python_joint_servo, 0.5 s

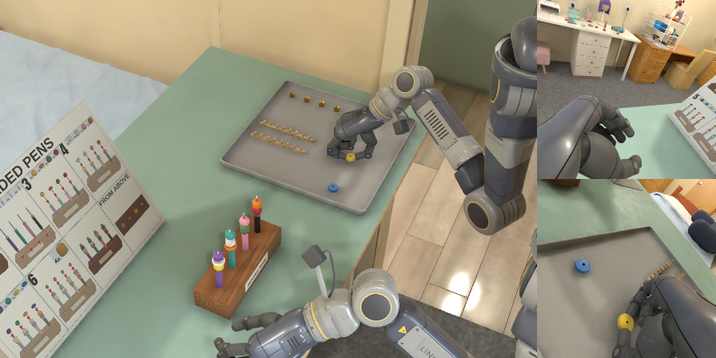R joints 88 4 -37 110 32 -90 -49, 354 -399 9, 0 0 -100, 100 8 0, 8, tips 17 30 106, 18 62 107, 6 44 70, -10 40 62, -21 39 56. L joints 56 11 -71 120 -22 -70 100, 526 191 160, 73 -37 -57, -45 -89 0, 25, tips 15 -27 124, 21 -66 125, 4 -67 125, -12 -67 122, -27 -69 109. Torso joints 627. Base. Camera 393 808 1111, 9 -71 -70, -99 -12 0
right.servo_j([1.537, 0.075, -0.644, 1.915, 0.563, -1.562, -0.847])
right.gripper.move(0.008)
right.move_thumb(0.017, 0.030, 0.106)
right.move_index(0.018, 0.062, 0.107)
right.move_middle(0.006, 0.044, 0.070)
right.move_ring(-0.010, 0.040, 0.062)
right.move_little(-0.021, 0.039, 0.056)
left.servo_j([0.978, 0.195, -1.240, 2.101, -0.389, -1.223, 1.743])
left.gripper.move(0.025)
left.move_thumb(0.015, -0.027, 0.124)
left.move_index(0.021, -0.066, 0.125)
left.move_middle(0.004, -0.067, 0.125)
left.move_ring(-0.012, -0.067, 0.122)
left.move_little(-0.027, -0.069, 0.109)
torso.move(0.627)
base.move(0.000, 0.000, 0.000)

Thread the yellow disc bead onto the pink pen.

right.servo_j([1.331, 0.207, -0.735, 2.067, 0.528, -1.656, -0.482])
right.gripper.move(0.000)
right.move_thumb(0.017, 0.033, 0.105)
right.move_index(0.018, 0.059, 0.106)
right.move_middle(0.006, 0.044, 0.066)
right.move_ring(-0.010, 0.041, 0.059)
right.move_little(-0.021, 0.040, 0.053)
left.servo_j([0.978, 0.194, -1.240, 2.100, -0.390, -1.223, 1.744])
left.move_index(0.021, -0.067, 0.125)
